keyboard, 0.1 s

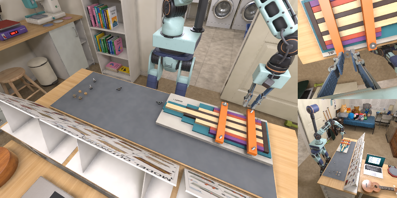R 458 487 458, -1 100 1, -91 -1 40, 23. Base. Camera 610, -1 71 71, 100 1 0

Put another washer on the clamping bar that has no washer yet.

> d8 f3 s2 x23
